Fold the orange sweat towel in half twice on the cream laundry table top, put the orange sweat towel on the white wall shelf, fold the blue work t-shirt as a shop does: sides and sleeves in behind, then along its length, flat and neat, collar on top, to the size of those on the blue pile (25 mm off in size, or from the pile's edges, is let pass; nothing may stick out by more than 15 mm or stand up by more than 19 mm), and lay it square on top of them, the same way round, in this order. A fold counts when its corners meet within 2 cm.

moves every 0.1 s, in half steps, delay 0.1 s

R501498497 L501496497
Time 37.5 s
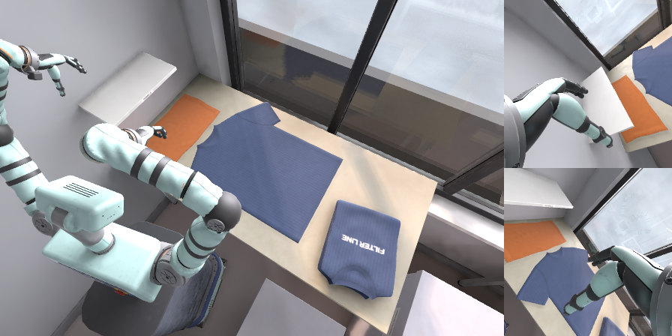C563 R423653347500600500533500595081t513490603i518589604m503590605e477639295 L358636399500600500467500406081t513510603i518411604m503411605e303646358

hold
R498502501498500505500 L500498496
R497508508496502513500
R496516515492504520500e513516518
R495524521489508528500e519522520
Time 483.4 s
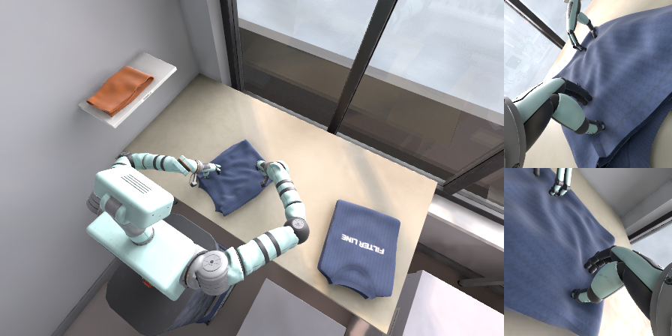C563 R502783390499600502443498582044t513511604i518568605m503568605e530719302 L441783387502600501413503451044t513489604i518433605m504433605e348751391

R494504523500476500500 L499506471499478503500
R494504523503476501500i500500501m500501501 L500504473498478501500
R493504521502478499500 L502504472498478501500i500501500
R492506520500480500500 L503504474498480501500
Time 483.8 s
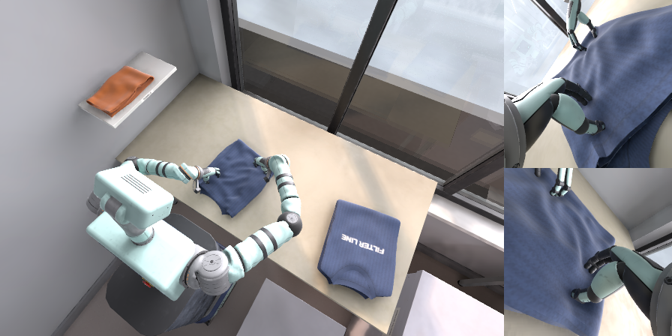C563 R501783395498600502429498570044t513511604i518568605m503568605e525723309 L442783382502600501423502437044t513489604i518433605m504433605e352756388

R491506518500482500500 L505504478498482501500m500500501
R492504515500482500500i500501500 L504504480501484502500
R495504512500486500500 L503504483501488502500
R496504504t498502501 L502504490498494501500
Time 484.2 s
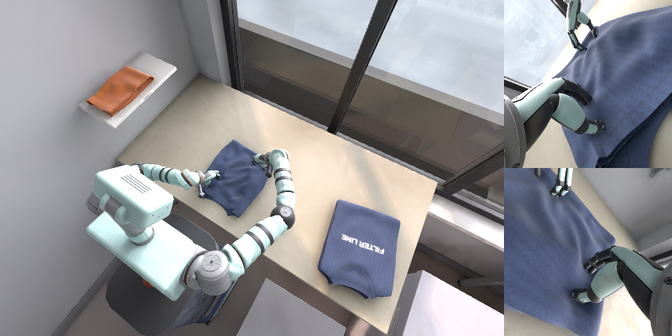C563 R500783399498600501420498560043t513511604i518567606m504567605e519725315 L443783378501600502431503427044t513489604i518432605m503432606e358761383

Rm500502500 Lt501501501
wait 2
Ri500501499 Lm500501500
Rt498502499 Lt501501500
hold
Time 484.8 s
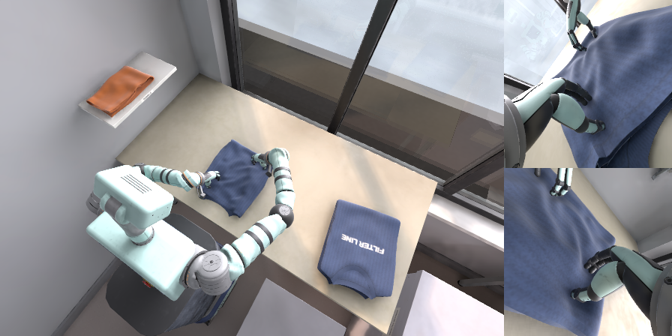C563 R499783400499600501419498559044t513511605i518568605m504568605e518725316 L443783377501600502433502426044t513489605i518432605m503432605e359763382

Lt501501499
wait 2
R497504499501500502500i500500501 Li501502500m501500500 B492500500
B477500500
Rt499503500 B463500500
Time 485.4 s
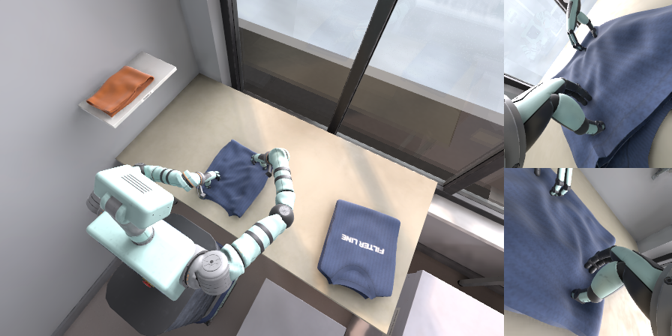C563 R499783399498600501420498560045t512510604i518568605m503568605e518725315 L443783377501600502433502426044t513489604i518432605m503432605e359763381

Rt504502501 Lt500501500 B454499500
Rt505501501i501499500 Lm500502500 B450499500
Rt505500501 B454500500
R501506502t505499500 Lt499502501i499502500 B466500500
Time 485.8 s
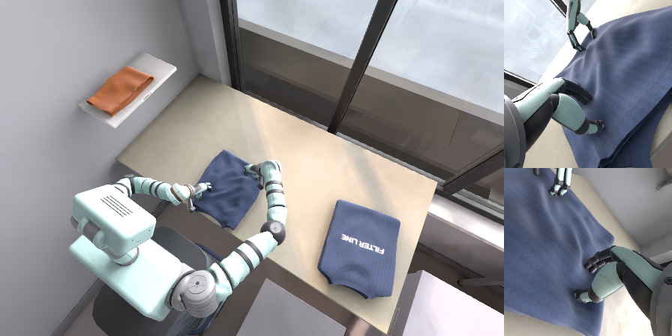C563 R488782382499600502420498559043t510513604i518568606m503569605e508725299 L432783359502600502433503426044t513489604i519432605m504432605e348763365

Rm500499501 Li499502500 B482500500
Rt503499500
Rt502499500 Lm499501500
hold
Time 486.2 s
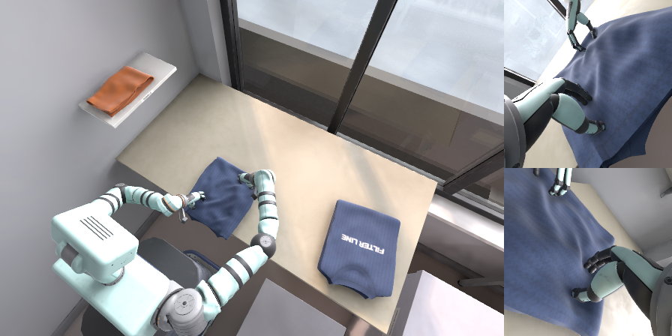C563 R483783374498600502419497559043t514512604i518568606m504568606e502725292 L427783351502600502433502426044t513490605i518434605m504433605e343763357

Rm499500500 Lt500498500i500498501
Rt497499500 Lm500497501
Ri499499499m500500499 Lt500497499i500497500
Rt497499500 Lm500498501
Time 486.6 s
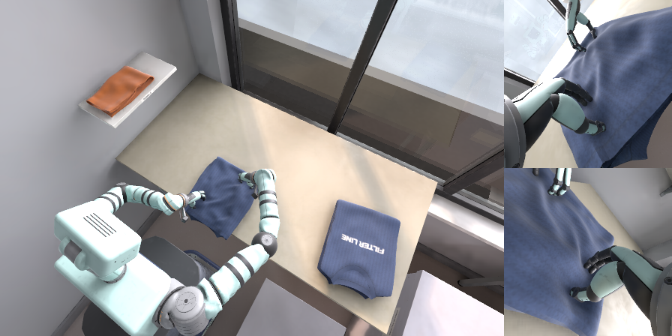C563 R483783375498600501420498559043t515511604i518567605m503568605e502725292 L427783352502600502433502426043t513490605i518435606m503434605e344763357

Ri499500500 Li500497500m500498501
Rt496499500 Li500497500
R500498500 L500498500500500500500i500497500m500497501
Rt496499500 Li500497500
Li500497500
hold
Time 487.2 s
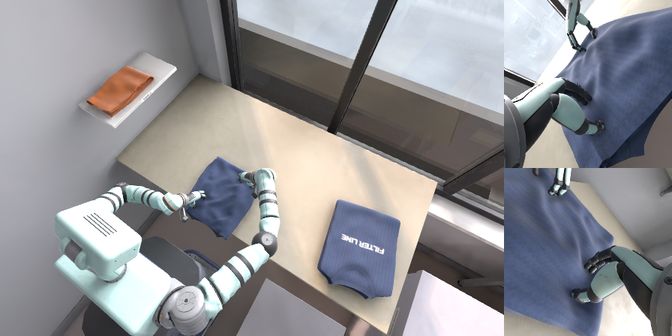C563 R483782375498600501420498559044t513511604i517567605m504568605e502725292 L427782352502600502433502426044t513489604i518432605m503432606e344763357

hold
Ri501500501m500500501
Ri501501500 Lt500499501i500499500m500499500
R498488496500502500500 L500494500500500500500
R496466493500508500500t499500501 L502480504501500497500
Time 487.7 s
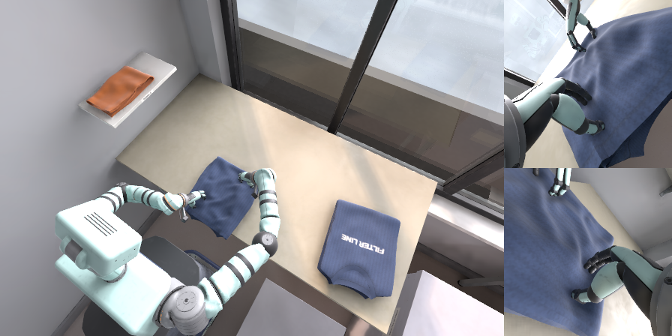C563 R483782375498600501420498560044t512511604i518567606m504568606e503725292 L427782352502600502433502426044t513489605i518431605m503432605e344763357

R495452489501514502500 L501468506504502496500
R491454487503516501500t501500500 L500462504504502496500t500501500i500501500m500501500
R490466485503516501500 L500464504504502496500
R493478486504518503500 L501472506505502493500
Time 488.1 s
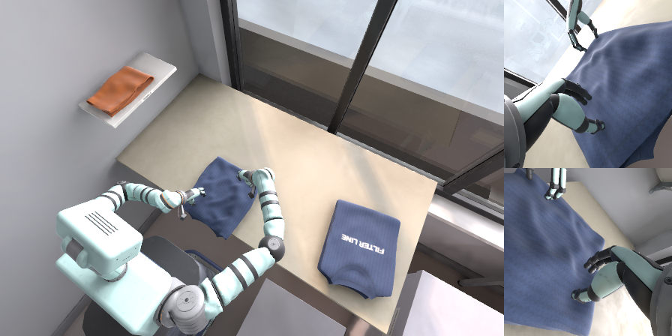C563 R482774373498600503426497568045t511511605i518568605m504568606e508720287 L428776354505600504432506427044t513488605i518431605m503432606e344762359

R494486483504520503500t501495500i500505500m500505500 L499478507507502492500i500501500
R495490480504520503500t501489500i500511500m500511499 L499484507507504492500
R496490479504520503500 L500488509509504491500t500505500i500495500m500495500
R497490477504522503500 L498488510508504489500t500511500i500489500m500489500
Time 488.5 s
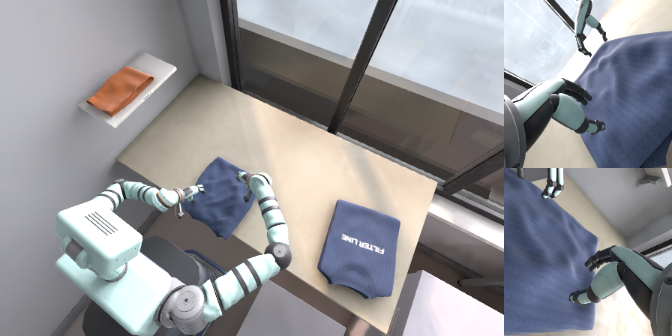C563 R481771370497600506438494578059t512504605i518576605m504575605e513717281 L428772356511599509431514429044t513489605i518432605m503432606e343760360

R496490475505522502500m500502500e516474474 L498488510508504489500
R496490473504522500500e514472475 L496490511510504488500
R497492472504524503500e513480473 L497490513510504488500
R499492471504524503500 L497490513511504490500
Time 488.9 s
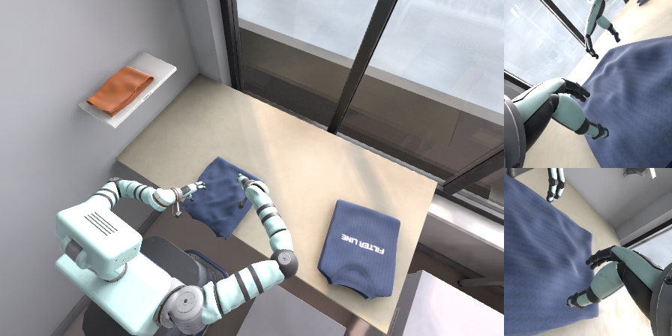C563 R481769364497599510455490589066t513500605i518579605m504579605e517710272 L428770359520597516430526433065t513499605i518421605m503422606e336757362

R500494469504524503500 L497490513511504490500
R499494467504524503500 L497490513510504488500
R499494467504524503500 L497492513510504488500
R498494470505524502500 L497494513510504488500
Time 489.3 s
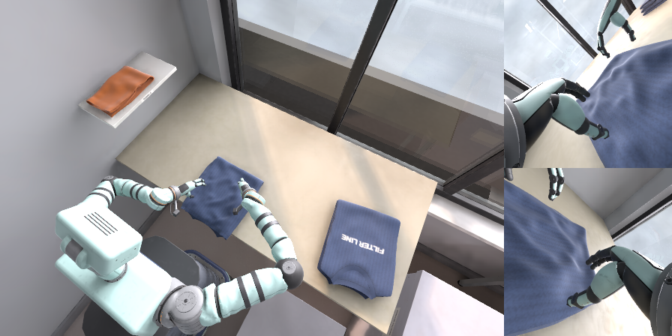C563 R481768357498599514472486595066t513500605i518579605m504579605e520709265 L428768363529593523431537438066t513500605i518421605m503421606e331755362

R499494471505524502500 L496494513510504488500
R499496471504526503500 L496492513512504487500e471484505
R499496471504526503500 L495494512512504487500
R500494473505526502500 L494494510510504488500
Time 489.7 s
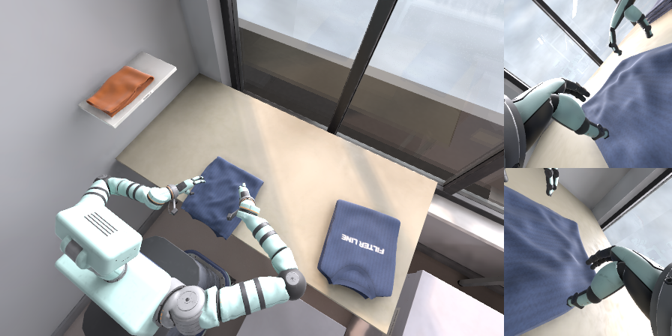C563 R481768352499598517489483598066t513500605i518579605m504579605e521711260 L428767366537588529432547443066t513500605i518421605m503421606e327753363

R496494475510522502500 L496494509510506488500
R496496478514516502500 L496496509512506487500
R498496479518510500500 L493496508512504487500
R499496480523504497500 L493496504509504487500
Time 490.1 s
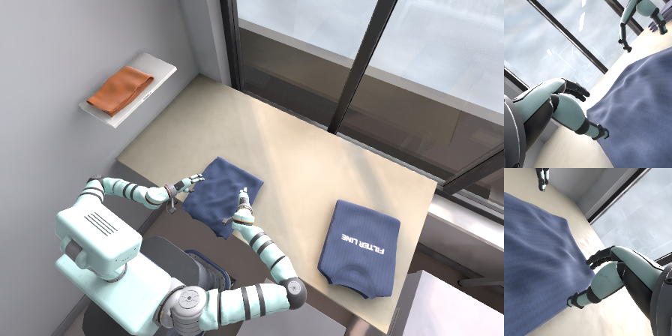C563 R481767347501597526504474596067t513500605i518579605m504579605e522716254 L427766368545582534435557450066t513500605i518421605m503421606e321751362

R499496480526502498500 L493496504509504487500
R499496480526500498500 L494496501512504487500
R498496483526500498500 L490496498510504488500
R498498483526502498500 L489496496509504487500
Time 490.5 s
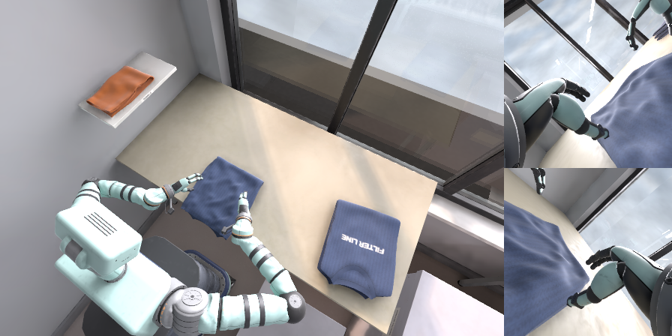C563 R481766344503590544505456590067t513500605i518579605m504579605e522723244 L426765369554575539439566457066t513500605i518421605m503421606e316751359

R498498483526502498500 L488496495509504487500
R496498482526500498500e486538462 L487498491509502487500
R496500482526500498500 L485498487509502487500
R494500483524502499500 L486498485507504487500
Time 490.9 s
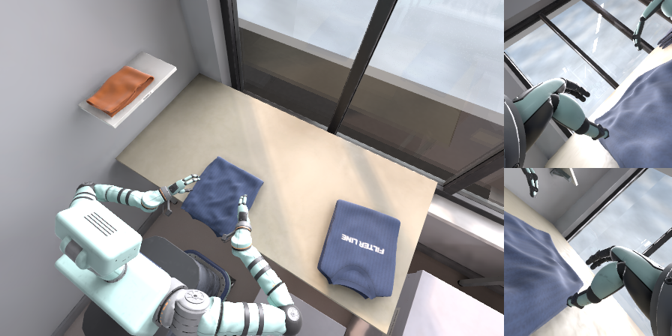C563 R481765340504580561505439579067t513500605i518579605m504579605e519731235 L424765368562566542445575463066t513500605i518421605m503421606e311753355

R492498479523502497500 L485496483507504487500e480504479
R490498476523500497500 L482496482507502487500e479506477
R487500473523500497500 L481498480507502487500e480510474
R482502469523500497500 L481498480507504487500
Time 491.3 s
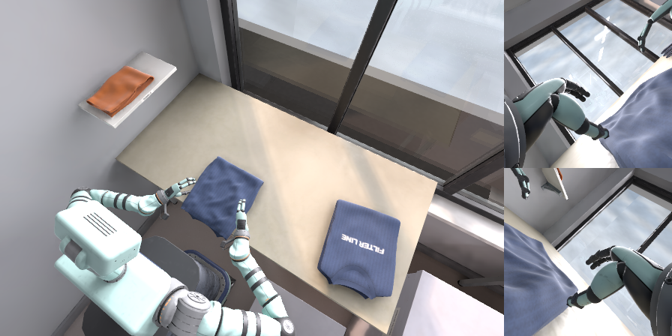C563 R479765336505568573505426567067t513500605i518579605m504579605e514740226 L420764364569558544452582468066t513500605i518421605m503421606e306754349

R480500465521500498500 L484498481507504487500
R479500462521500498500e462534454 L483498479508502489500
R476500461521500498500e462530454 L483498479506502490500
R476500461520500499500e461526457 L483500479506504490500
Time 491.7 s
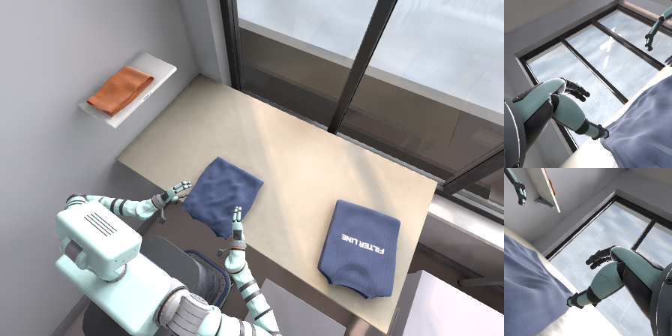C563 R475765329506554584504416554067t513500605i518579605m504579605e506748215 L417764360574549545458587474066t513500605i518421605m503421606e301756343

R476500461520500499500e465520461 L483500479506504490500
R476500461519500497500 L483500479506502490500
R480498470515500499500 L488498484505502493500
R490498485 L494498492
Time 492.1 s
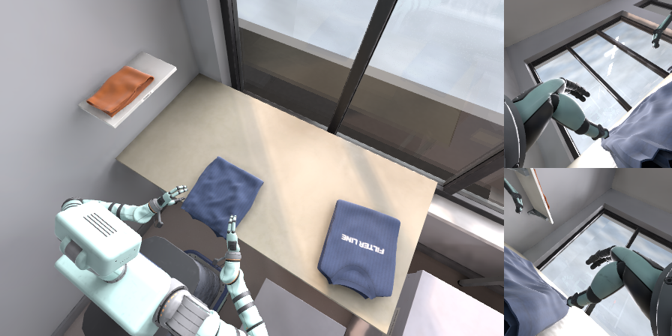C563 R470764320507542590503409542067t513500605i518579605m504579605e499752206 L413764355579542545464591479066t513500605i518421605m503421606e298756339

hold
hold
hold
B496500500
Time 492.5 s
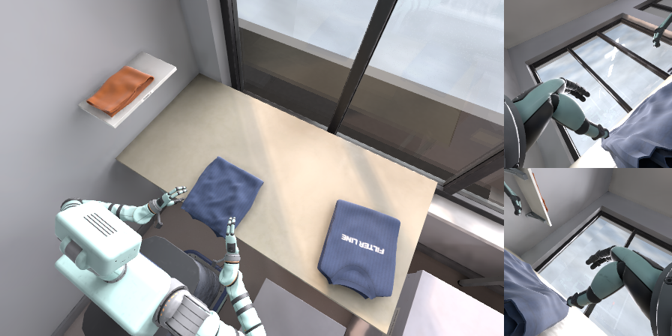C563 R470764319507541591504409540067t513500605i518579605m504579605e498753205 L413764355579541545464591480066t513500605i518421605m503421606e297756338

B485499501
B470499503
B461499504
R492492488 B462498503
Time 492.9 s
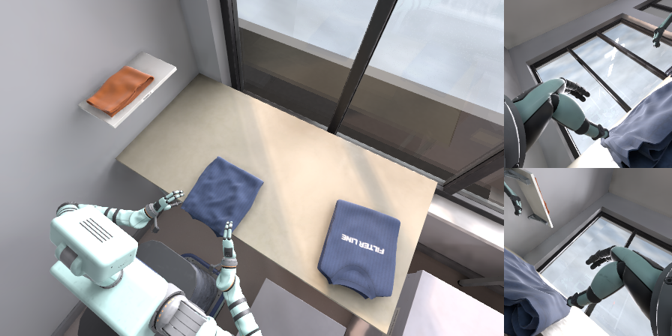C563 R465765313506541591503409541067t513500605i518579605m504579605e495753199 L408765348579541546464591480066t513500605i518421605m503421606e293756332

B472499502
hold
hold
hold
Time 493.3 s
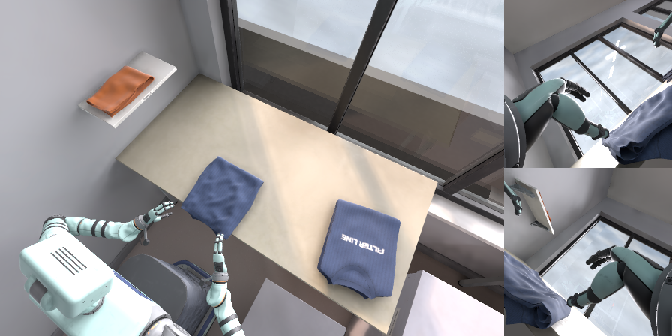C563 R460764304506541591503409540067t513500605i518579605m504579605e489753191 L402764339579541546465591480066t513500605i518421605m503421606e287756321

hold
hold
hold
hold
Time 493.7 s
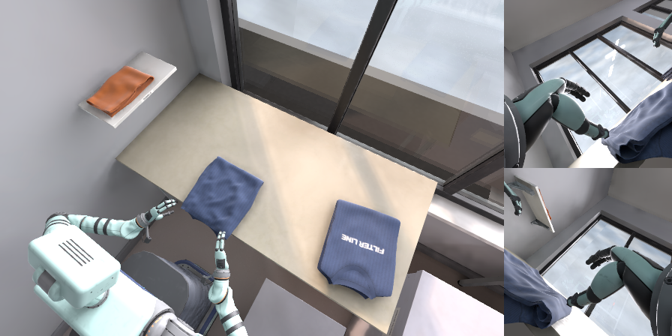C563 R460764304506540591503409540067t513500605i518579605m504579605e489753190 L403764339579541546464591480066t513500605i518421605m503421606e287756321

hold
hold
hold
R496508497t500497500i500503500m500504500 L498508496t500504500i500496500m500496500
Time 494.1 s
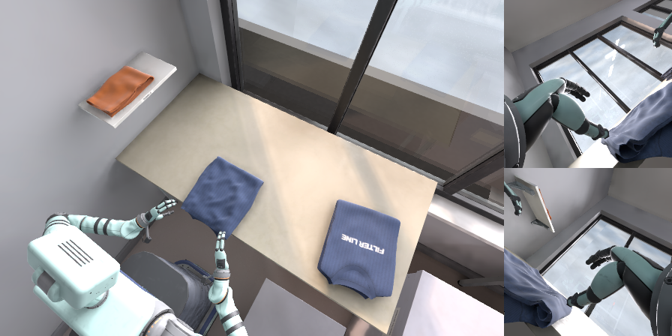C563 R460764305506541591503409541067t513500605i518579605m504579605e489753190 L403765340579541546464591480066t513500605i518421605m503421606e287756321

R496524496502500499500t500496500i500504500 L500524496
R496534497 L501534497501500497500
R496540497502500499500 L502540499
R498544496 L502544499501502497500
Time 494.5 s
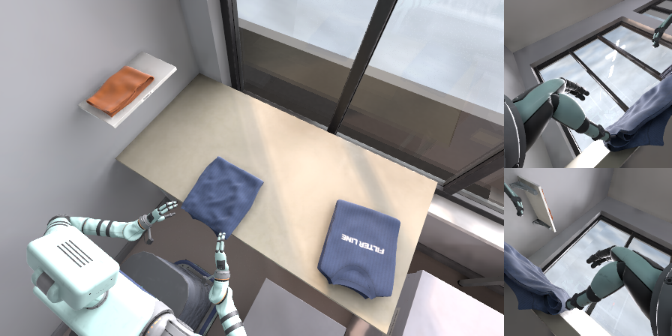C563 R459771304506540592503408540074t513496605i518583605m503582605e488755191 L403771339579540546466592480074t513504605i518417605m503418606e288758320

R496544497502502499500 L501546497
R496544497 L503544496502500499500
R496542497503500501500 L501540497
R498534496 L501534497499500498500
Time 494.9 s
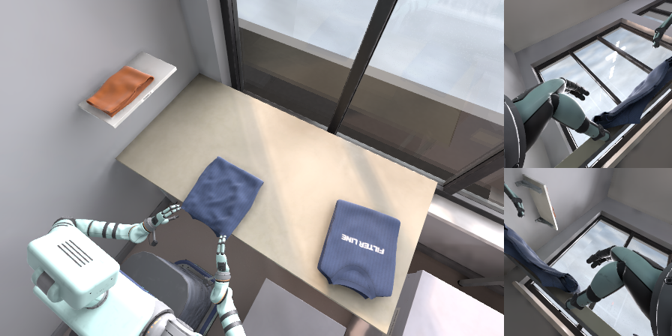C563 R459782304507538592503407537074t513496605i518583605m503583605e484760193 L404782339580538546467593481074t513504605i518417605m503418606e292762318

R496528497 L501528497
R497516499 L499516498500500500500
R499502498
hold
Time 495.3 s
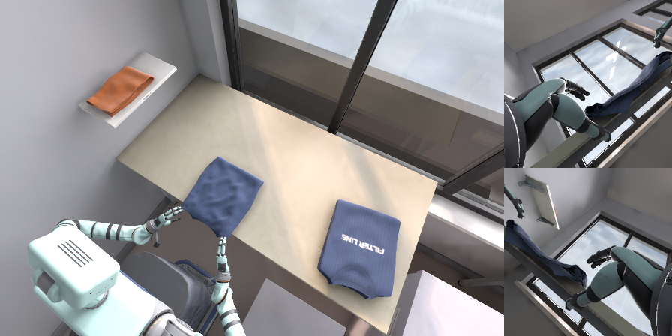C563 R458786304506537593503407537074t513496605i518583605m503583605e483761194 L404786339580537546468593481074t513504605i518417605m503418606e293764318

hold
R502498513 L511498508
R504498525499502498500 L521500516
R504498531 L523498520
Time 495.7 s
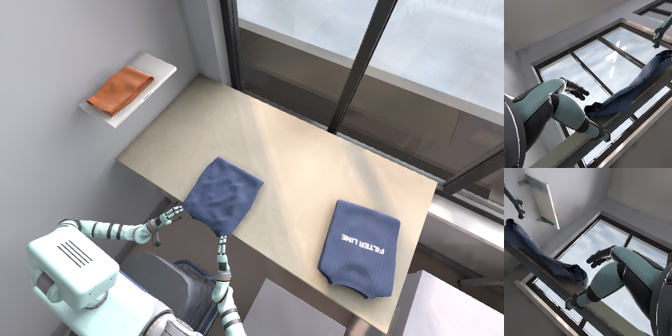C563 R459786306507538592503407537074t513496605i518583605m503583605e483761195 L406787340580538546468593481074t513504605i518417605m503418606e294764318

R504498530500500500500 L522498518
R504496527 L521496516
R504496525 L519496515
R502496521 L516498514
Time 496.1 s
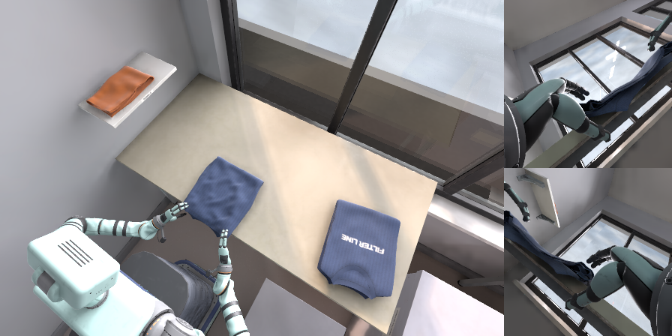C563 R460787312507538592503407538074t513496605i518583605m503583605e483764200 L411787345580538546468593481074t513504605i518417605m503418606e299766320

R503498519 L514498511
R503498514 L511498508
R501496511 L508496507i500501500
R501496506 L506496504
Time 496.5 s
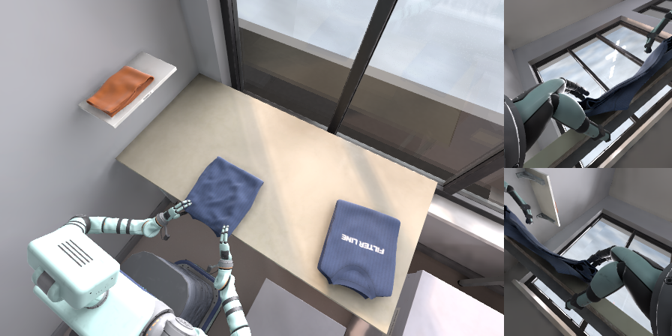C563 R461787317507538592503407538074t513496605i518583605m503583605e483766204 L414787347580538546468593481074t513504605i518417605m503418606e302767322

L503496501
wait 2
Rt500502500i499498500m500499500 Lt500499500m500501500
Rt500505501i499496501m500498500 Lt500497501i500503501
R500496500t500502500i500498500 Lt500499500i500502500m500502500
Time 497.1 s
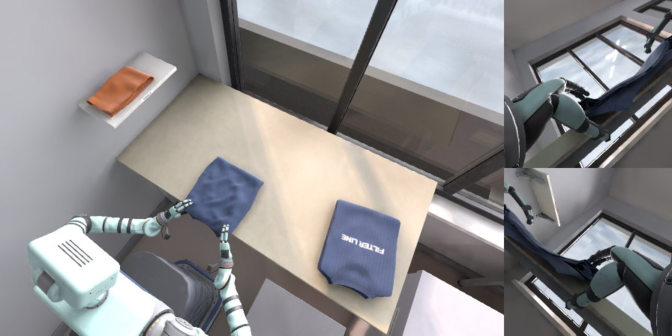C563 R461787317507538592503407538071t513498605i518581605m503582605e483766204 L415787348580538546467593481072t513503605i518419605m503418606e303767322

R500494500t500502500i500499500 L500494500i500501500m500500499
R499492498t500506500i500496500m500498500 Lt500495501i500503501m500501500
Rt500502500i500497500m500496500 L497492499t500499499i500503500m500504500
R499494498t500502500m500498500 L496492497t500499499m500505500
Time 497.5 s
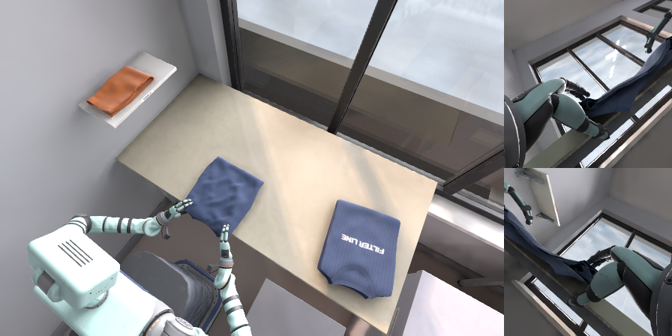C563 R461786317507538592503407538064t513502605i518578606m503580605e483766204 L415786348580538546467593481067t513500606i518421606m503419605e303767322

R498492496t500507500i500495500m500496500 L496494497m500505500
R498492496t500503500i500497500m500495500 L497494499t500497499i500503499m500505500
R499492498t500502499i500496499m500495500 L499492498t500496500i500504500m500505500
R501492497t500502499i500496499m500495500 L498492496t500495500i500505500m500505500
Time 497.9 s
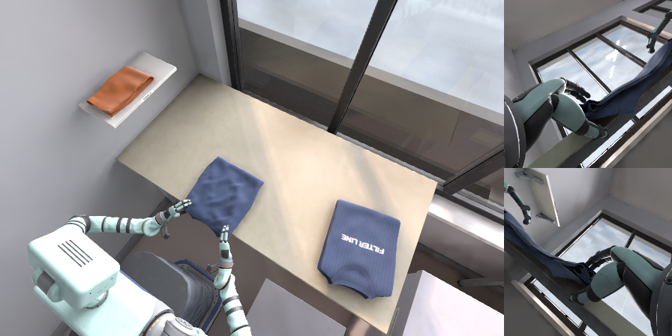C563 R461785317507538592503407538056t513506605i518574606m504575605e483765204 L414785348580538546468593481060t513498604i518425605m503426605e302767322

R500494496t500503500i500495500m500495500 L496492497t500494500i500505500m500505500
R498494496t500505500i500494500m500495500 Li500505500m500505500
R498492496t500505500m500495500 L496494497t500495500i500505500m500505500
Rt500504500i500495500m500495500 L496494497t500495500i500505500m500505500
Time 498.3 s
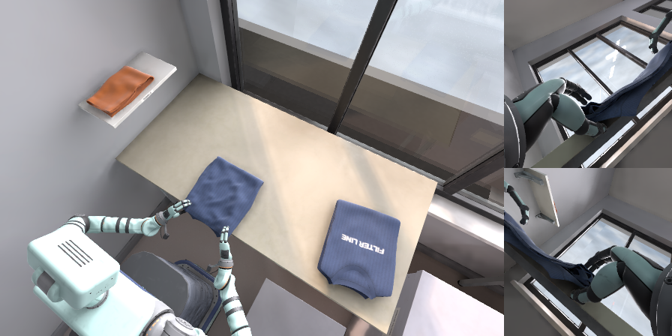C563 R461784317507538592503407538046t513510604i517567605m504569605e484765203 L414784348580538546467593481048t513492604i518431605m503432605e301766322

R499494498t500504500m500495500 L499494498t500495500i500505500m500504500
R496494497t500502500i500499500m500499500 L499494498t500496500i500505500m500505500
Rt500507500i500496500m500498500 L498494496t500496500i500504500
R498496496t500504500i500496500m500495500 L498494496t500496500i500505500m500504500
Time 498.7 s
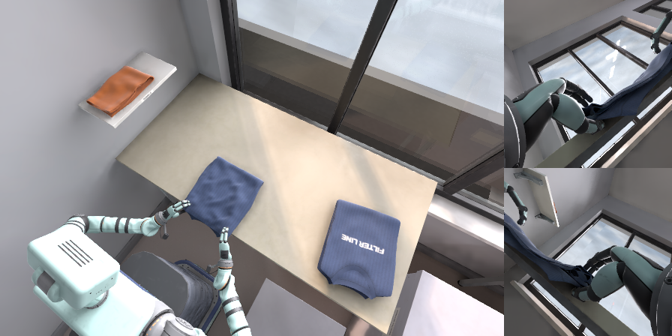C563 R461783316507538592503407538038t513514604i517564605m504564605e484765203 L414783347580538546467593481037t513487604i517438605m503438605e301766322

R498494496t500504500i500496500 L498494496t500496500m500503500
Rt500501500i501500500m500499500 L496494497t500496500
Rt500508498i500496499m500499499 Lt500496500
Rt501514497i500492499m500497499 Lt500496499i500503499m500502499
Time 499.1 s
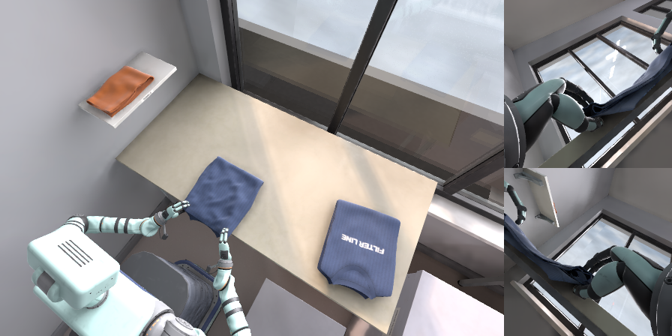C563 R461783316507538592503407538029t513518604i518560605m504560605e484765202 L413783347580538546467593481029t513483604i517442605m503441605e300766322

Rt501515496i499490498m500495499 Lt500499500i500502500m500502500
Rt501511497i500492498 Li501500500m500500501
Rt500508498i500494498m500495499 Lt500495500i500503500m500501500
R498498496i500495499 Lt501487497i500507498m500504498
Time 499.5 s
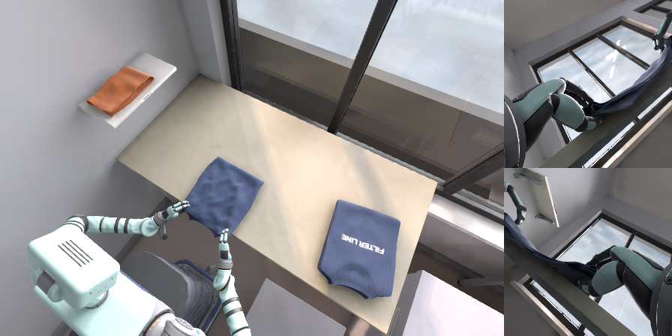C563 R461783316507538592503407538009t514532601i517551603m504556604e484765202 L413783347580538546467593481025t513481604i518443605m503442606e300766322

Lt501483496i499510497m500506498
R499496498t500502500i500497500m500499500 Li500508498m500505499
Rt500503499i500496499m500498500 Li500505499m500504500
R499498498t500505499i500494499m500497500 Lt501495499i500505499m500503500
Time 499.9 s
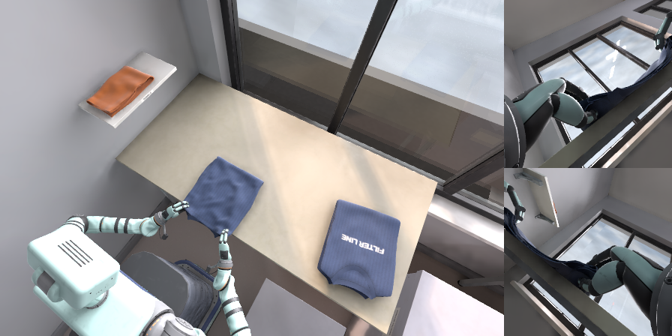C563 R460783316507538592503407538007t514532602i518551604m504553604e484765202 L413783347580538546467593481005t513467602i518451604m504449604e300766322

R500498496t500506498 L496498497t501494498i499506498m500503499
Rt500508498i499493498m500496499 Lt501493497i499507498m500503499
R498498496t500509497i499492497 L498498496t500492497m500503499
Rm500496499 Li500508498
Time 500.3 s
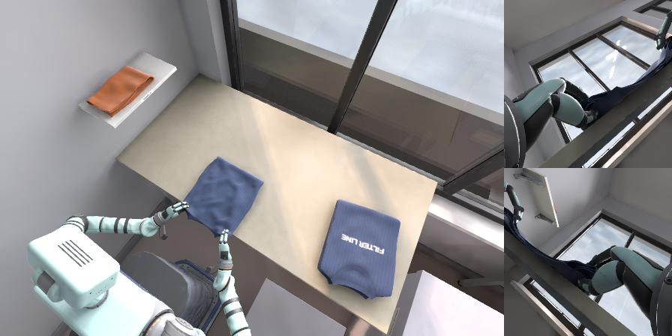C563 R461783315507538592503407538006t514533602i517550605m504552604e484764202 L413783347580538546468593481004t514467602i517451604m503451603e300766322

R499500498t500509497i500491497 L496500497m500503500
Lt501491497i500508497
Rm500496499 Lt501490497i500508497m500503499
Rt500510497 Li500509497m500503499
hold
Ri500491497m500496498 Lt501489496m500503499
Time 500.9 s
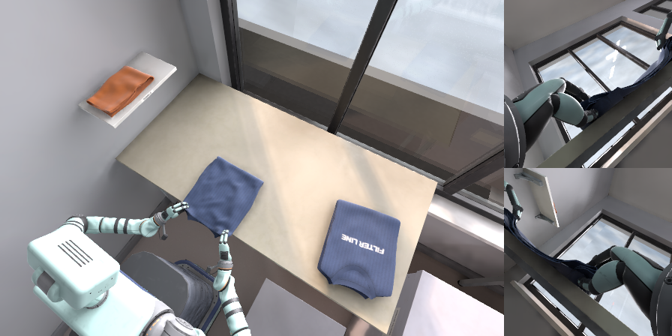C563 R461783315507538592503407538005t514533603i518550605m503551605e484764202 L413783347580538546468593481003t514468603i518452605m503453604e300766322

Rt500511496i500490497m500495498 Lm500504499
hold
Rt500511496 Li499510497
Lt500488496
Ri499490496
Li499510496m501504498
Lt501487495i499511496
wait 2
R502488499496500502500 L501488502499500503500e498494510
R503478501493500504500 L500478504496500504500
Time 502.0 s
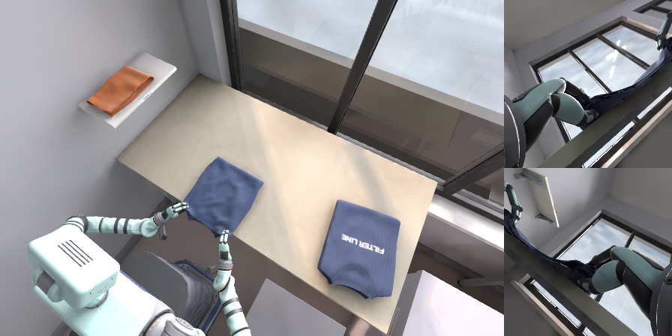C563 R461783315507538592503408538005t514533603i518550605m503550605e484764202 L413783347580538546467592481002t514468603i518453605m504453604e300766322

R504472503494500505500 L500474504491500504500
R504470503494500505500 L502470504491500504500
R504470504493500504500 L503470505492500506500
R504470504491500504500 L501470506492500506500
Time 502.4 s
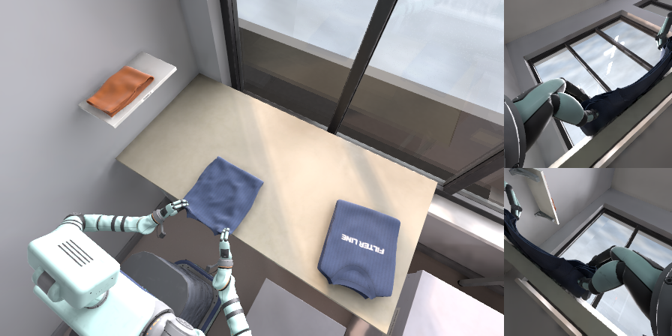C563 R462778316505544590506410544005t514533603i518550605m503550605e485763200 L413778348579544543464590475002t514468603i518453605m504453604e298764323

R503468505492500506500 L501468506491500504500
R504466507492500506500 L504466507491500504500
R506466508490500507500 L504466507492500506500t501486495
R506464508490502507500 L504464509490500507500
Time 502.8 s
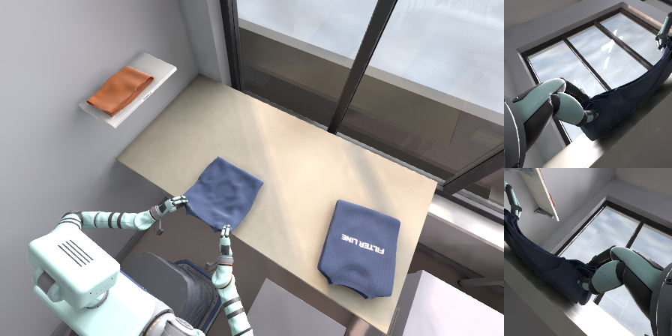C563 R463772318503550586510414550005t514532603i518549605m503550604e486762200 L414772350577550540460586469002t514468604i518453605m504453604e297762325

R507462510489502505500e536470522 L505462511489500505500
R508460512489500505500e543462528 L508460512489500505500m500505499
R509460513488500508500 L510460515488500508500
R512460516488500508500 L511458517488500508500m500505498
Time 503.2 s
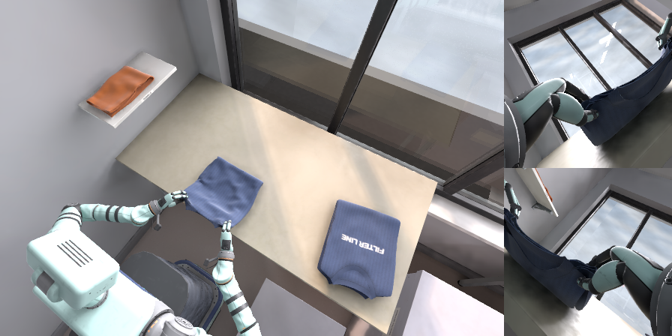C563 R464764320501558582515419557005t514532603i518549605m503550604e494755205 L416764352574557535455581462002t514468604i518453605m504454605e299757332

R512456516488500508500 L509456518487500509500i499511496
R511454517487500509500 L509456518487500509500
R511454517487500509500 L511454517487500509500t501485494
R511454517487500509500 L511454517487500509500e519448547
